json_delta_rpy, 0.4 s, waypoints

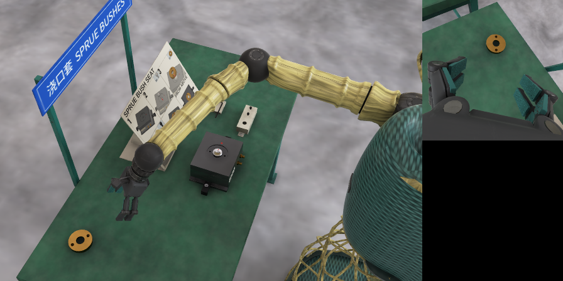R 891 234 147, 39 35 -85, 64 -77 -2, 103. Camera 392 901 1477, 17 -60 -78, -95 -31 2

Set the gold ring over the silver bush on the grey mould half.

{"arm": {"position": {"x": 89.7, "y": 83.0, "z": -7.8}, "rotation": {"roll": 5.9, "pitch": -8.5, "yaw": 0.9}, "grip": 0.99}}
